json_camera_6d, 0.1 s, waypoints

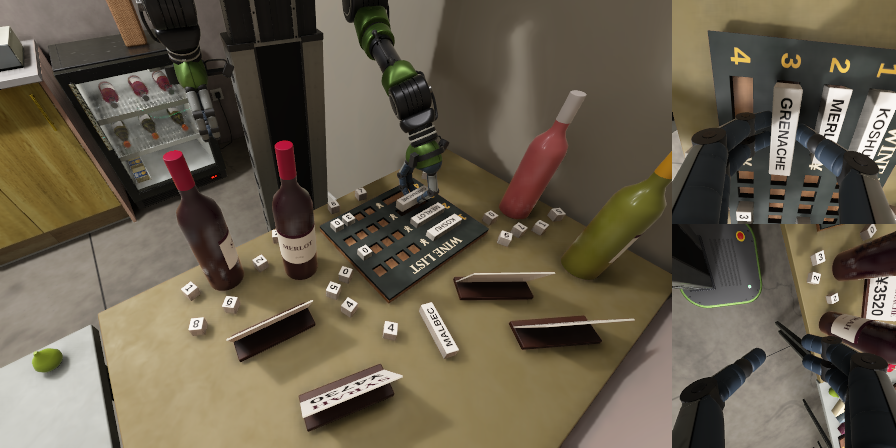R -279 -205 683, 13 88 47, 38 39 -84, 37, tips 0 -28 146, 12 26 146, -12 26 146. L 203 -76 788, 1 70 72, 58 58 -57, 19, tips 0 18 145, 12 -18 146, -12 -18 146. Base. Camera 1389, -1 -70 -72
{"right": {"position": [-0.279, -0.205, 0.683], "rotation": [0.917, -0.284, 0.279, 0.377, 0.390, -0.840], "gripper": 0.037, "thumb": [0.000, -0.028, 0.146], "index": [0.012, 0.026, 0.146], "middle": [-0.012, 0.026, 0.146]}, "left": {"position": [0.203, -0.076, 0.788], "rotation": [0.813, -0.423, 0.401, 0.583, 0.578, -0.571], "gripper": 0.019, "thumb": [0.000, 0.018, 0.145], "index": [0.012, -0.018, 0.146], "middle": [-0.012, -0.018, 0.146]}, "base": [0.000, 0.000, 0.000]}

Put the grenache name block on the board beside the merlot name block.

{"right": {"position": [-0.279, -0.205, 0.684], "rotation": [0.917, -0.284, 0.280, 0.377, 0.390, -0.840], "gripper": 0.038, "thumb": [0.000, -0.028, 0.146], "index": [0.012, 0.027, 0.146], "middle": [-0.012, 0.027, 0.146]}, "left": {"position": [0.202, -0.072, 0.793], "rotation": [0.814, -0.421, 0.401, 0.581, 0.579, -0.572], "gripper": 0.004, "thumb": [0.000, 0.002, 0.138], "index": [0.012, -0.002, 0.140], "middle": [-0.012, -0.002, 0.141]}, "base": [0.000, 0.000, 0.001]}
